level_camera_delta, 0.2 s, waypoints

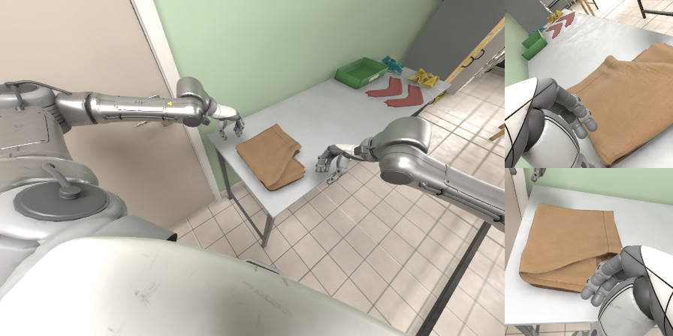R 243 472 309, -25 93 -27, -20 23 95, 40, tips 14 23 134, 25 79 135, 6 79 135, -11 79 132. L -86 490 517, 0 100 0, -87 0 -49, 40, tips 14 -23 134, 25 -79 135, 6 -79 135, -11 -79 131. Base. Head 20 54. Camera 1458, 0 82 58, 100 0 0

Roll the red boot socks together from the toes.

R559495483517482493500t500499500m500500500r500500500 L500500500500500500501t500500500i500500500m500501500 B500500500
